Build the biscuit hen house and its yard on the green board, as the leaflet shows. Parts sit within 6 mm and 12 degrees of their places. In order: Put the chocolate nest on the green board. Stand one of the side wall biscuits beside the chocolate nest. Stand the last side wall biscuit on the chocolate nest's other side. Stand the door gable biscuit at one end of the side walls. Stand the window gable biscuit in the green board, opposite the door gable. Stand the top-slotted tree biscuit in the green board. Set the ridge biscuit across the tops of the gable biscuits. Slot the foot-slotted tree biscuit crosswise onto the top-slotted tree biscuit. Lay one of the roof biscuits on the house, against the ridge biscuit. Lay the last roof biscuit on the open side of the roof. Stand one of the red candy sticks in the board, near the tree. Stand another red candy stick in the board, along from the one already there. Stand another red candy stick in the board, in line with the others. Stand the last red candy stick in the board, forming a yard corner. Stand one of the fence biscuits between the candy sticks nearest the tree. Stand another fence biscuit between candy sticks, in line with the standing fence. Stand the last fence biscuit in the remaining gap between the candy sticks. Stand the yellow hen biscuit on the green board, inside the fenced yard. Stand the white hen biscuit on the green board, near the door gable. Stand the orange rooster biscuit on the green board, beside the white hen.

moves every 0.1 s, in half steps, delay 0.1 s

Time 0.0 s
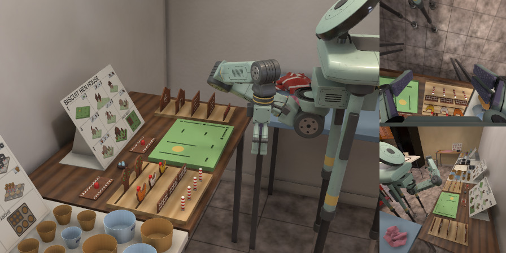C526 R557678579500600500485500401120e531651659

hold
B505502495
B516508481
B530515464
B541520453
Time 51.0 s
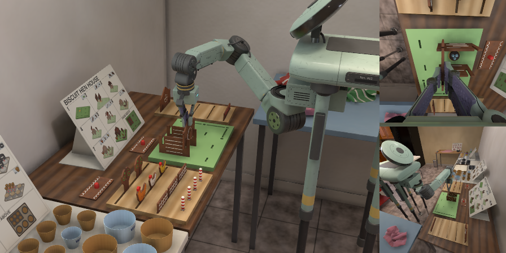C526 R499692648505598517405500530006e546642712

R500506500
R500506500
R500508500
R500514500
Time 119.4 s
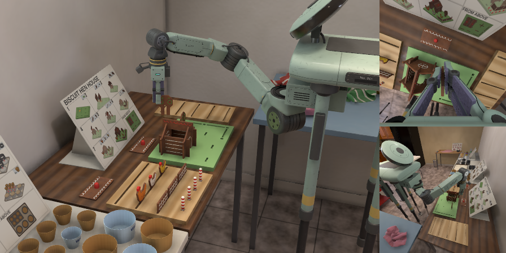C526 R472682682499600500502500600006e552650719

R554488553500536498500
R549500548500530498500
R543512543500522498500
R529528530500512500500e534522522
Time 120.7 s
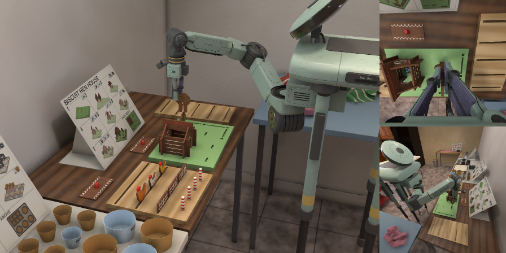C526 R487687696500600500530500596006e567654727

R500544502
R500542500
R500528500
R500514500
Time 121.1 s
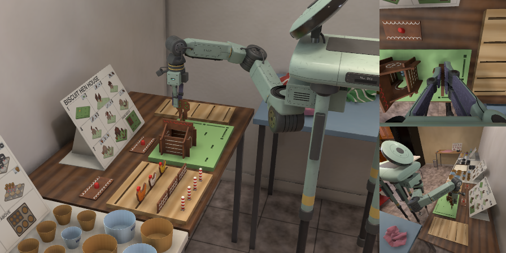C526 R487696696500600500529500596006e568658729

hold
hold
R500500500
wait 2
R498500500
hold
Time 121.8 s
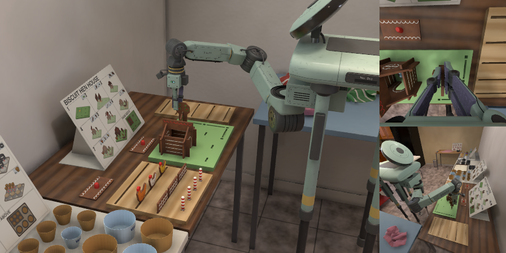C526 R486697696500600500530500596006e568658729

hold
R500502500
R500504500
R500506500
R500508500
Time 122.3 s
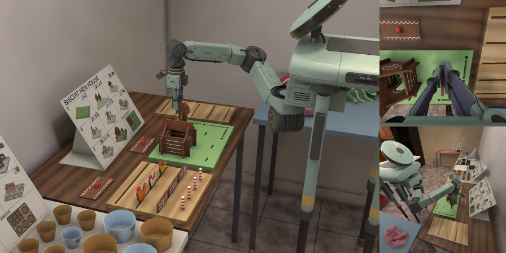C526 R486698696500600500530500596006e568658729

R500510500
R500516500
R500524500
R500530500
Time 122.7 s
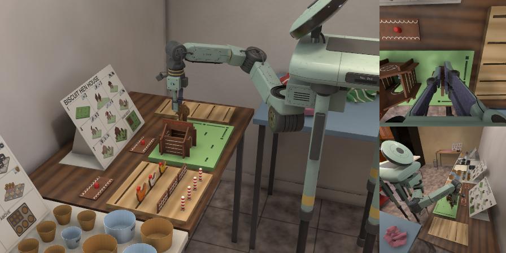C526 R486701696500600500530500596006e568660730

R500530500
R500528500
R500526500
R500520500
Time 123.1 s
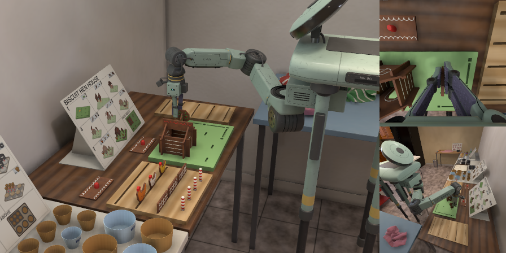C526 R486707696500600500530500596006e568662731

R500510500
hold
hold
R500502500500500500504
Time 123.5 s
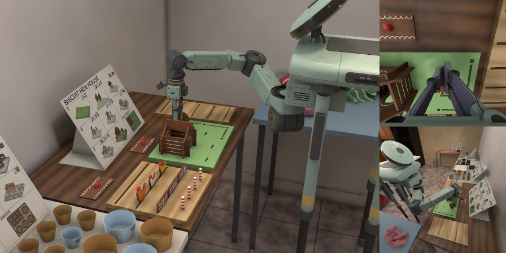C526 R486709696500600500530500596006e568663731

hold
hold
hold
hold
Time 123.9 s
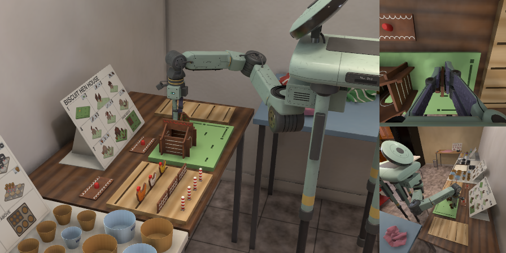C526 R486709696500600500530500596010e568664731

hold
hold
hold
R500478500500500500526
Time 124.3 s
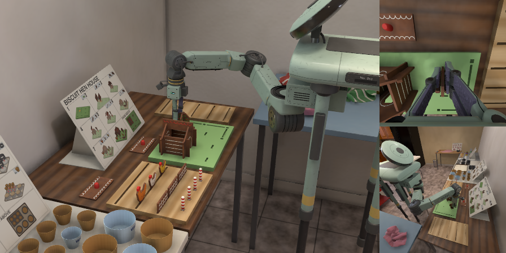C526 R486709696500600500530500596010e568664731

R500454500
R498430498
R495420491
R479436471
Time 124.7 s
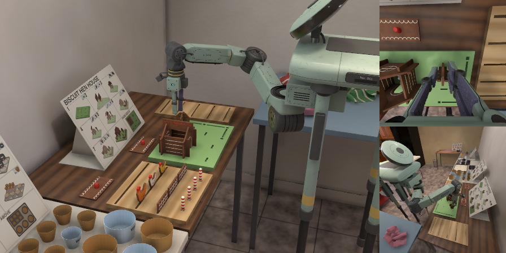C526 R486696696500600500530500596031e567657729

R461462451
R447498437
R439526434
R435538440
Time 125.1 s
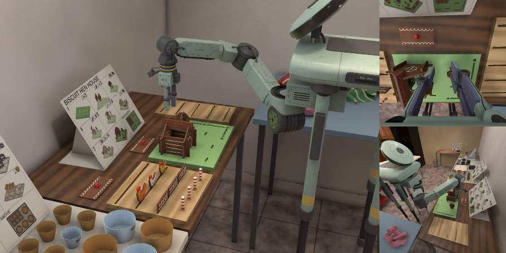C526 R475694683501600500529500596036e554654722

R430540445500502502500
R423542449
R423544455
R437558466
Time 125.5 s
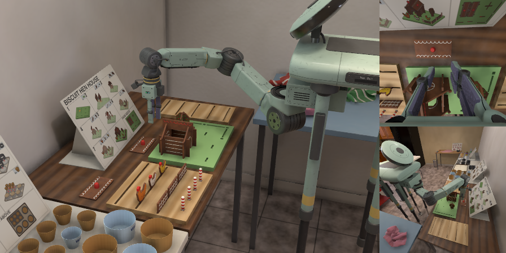C526 R459702672501600500530500595036e538657714

R454572479
R473570489
R488558497
R498532500
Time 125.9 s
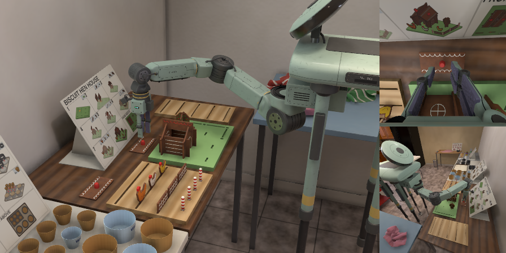C526 R453717669500600500530500595036e532664711

hold
R500500500
hold
R500504500
R500516500
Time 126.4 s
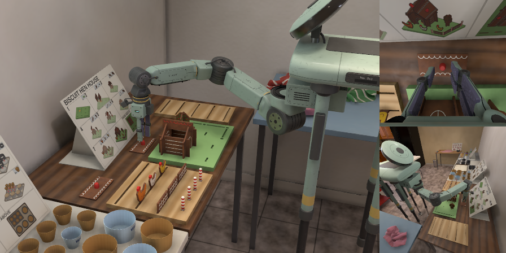C526 R453718669500600500530500595036e532664712

R500530500e498518504
R500532498e496522504
R500524498
hold
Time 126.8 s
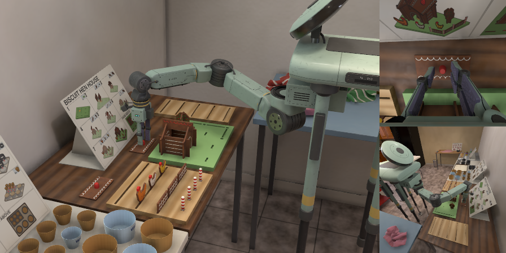C526 R453723669500600500530500595036e532668713

R500504502
hold
R500500500500500500480
hold
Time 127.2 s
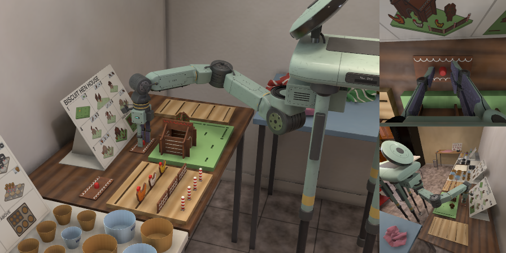C526 R453724669500600500530500595036e532668713

hold
hold
hold
hold
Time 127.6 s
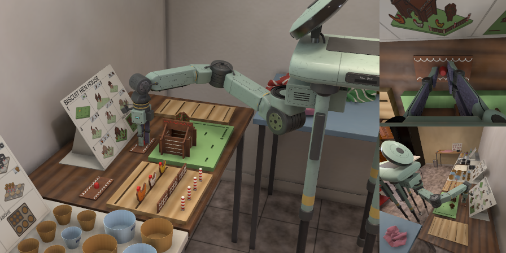C526 R453724669500600500530500595016e532668713

hold
hold
R500478500
R502452500
R502424500
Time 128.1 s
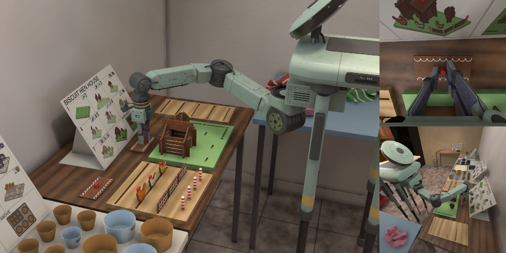C526 R453719669500600500530500595016e532666712

R506406503
R510396501
R514398500
R516418500502488504500
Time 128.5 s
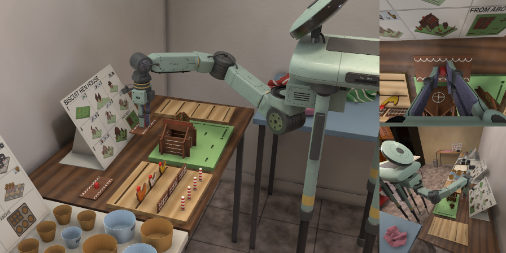C526 R454701669499600500530501595016e533658710

R518438502503476508500
R518458504503470510500
R518468502503466512500
R524474503503466512500
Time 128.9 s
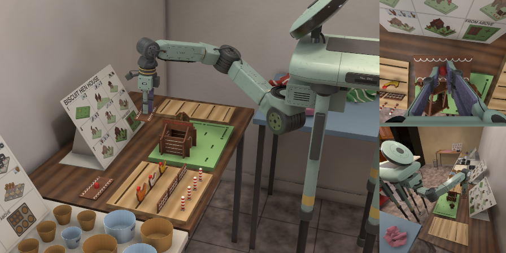C526 R459687670491600501509500600016e540651712

R528478503501466512500
R530480503499464512500
R530484503497466512500
R532486504496466514500
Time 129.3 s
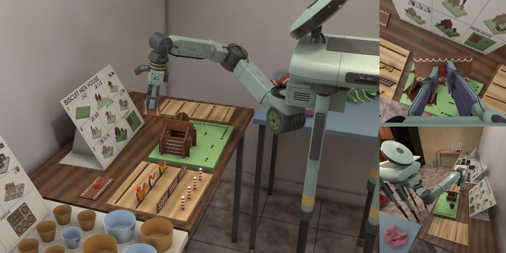C526 R465683670482598497483500599016e548653718

R530486502496466514500
R530488502497466512500
R530492502495466509500
R532494504493466511500
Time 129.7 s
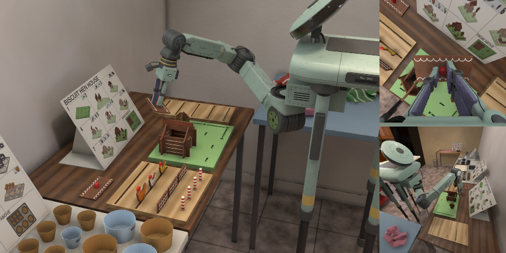C526 R472680671474596489459500591016e556658725

R532494504493466511500
R532496502493466509500
R530500502493466509500e518550520
R532502504491464509500
